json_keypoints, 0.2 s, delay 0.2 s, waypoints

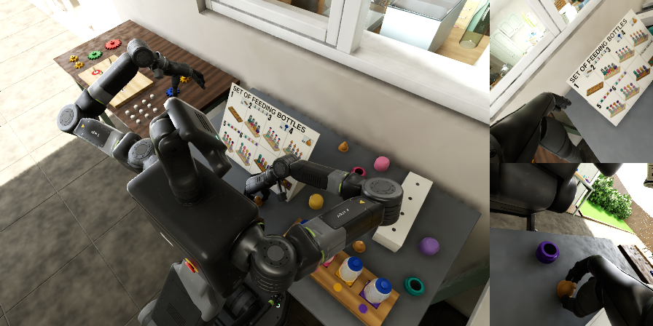R 249 42 20, 0 0 -100, -65 76 0, 24, tips 15 27 124, 24 67 125, 6 66 125, -10 40 65, -21 39 58. L 330 434 293, 0 -1 -100, -94 34 0, 96, tips 15 12 123, 21 -106 124, 4 -106 125, -13 -107 122, -28 -104 102. Base. Camera -105 -338 974, 38 45 -81, 67 -74 -10
{"right": {"points": [249.1, 41.9, 139.7, 263.2, 24.8, 19.7, 234.5, 58.7, 19.7], "thumb": [15.1, 27.2, 124.2], "index": [23.6, 67.1, 125.1], "middle": [6.3, 66.0, 125.1], "ring": [-9.6, 40.2, 64.6], "little": [-21.0, 39.5, 58.4]}, "left": {"points": [329.6, 434.4, 412.7, 275.3, 453.2, 292.4, 384.4, 414.0, 292.9], "thumb": [15.1, 12.0, 123.1], "index": [21.1, -105.7, 124.2], "middle": [4.0, -106.2, 125.3], "ring": [-12.5, -106.9, 121.5], "little": [-28.1, -104.4, 102.2]}, "base": [0.0, 0.0, 0.000]}

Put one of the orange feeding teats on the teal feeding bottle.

{"right": {"points": [247.1, 30.0, 171.8, 256.1, 19.3, 51.8, 238.3, 40.7, 51.8], "thumb": [15.2, 32.6, 122.7], "index": [22.8, 63.1, 124.3], "middle": [6.3, 63.8, 124.3], "ring": [-9.6, 40.2, 60.5], "little": [-21.1, 39.6, 54.4]}, "left": {"points": [329.7, 434.4, 412.5, 275.3, 453.3, 292.3, 384.7, 414.7, 292.7]}, "base": [0.0, -0.1, -0.001]}
